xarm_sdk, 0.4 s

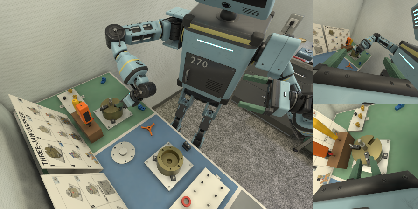R 435 -323 119, 21 -69 -69, -98 -13 -17, 24. L 340 187 418, 16 -99 -7, -96 -17 23, 110. Base. Camera 854 134 771, -60 -33 -73, -53 84 5
right.set_servo_cartesian([434.7, -323.0, 118.9, -166.4, -44.4, -91.8])
right.set_gripper_position(188)
left.set_servo_cartesian([339.6, 187.0, 418.4, 106.2, -75.9, -6.6])
left.set_gripper_position(850)
base.move(0.0, 0.0, 0.0)

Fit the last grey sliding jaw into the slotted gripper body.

right.set_servo_cartesian([428.1, -257.0, 121.8, -150.5, -15.2, -124.9])
right.set_gripper_position(265)
left.set_servo_cartesian([339.5, 187.2, 418.7, 106.2, -75.9, -6.6])
base.move(-0.1, 0.1, 0.0)
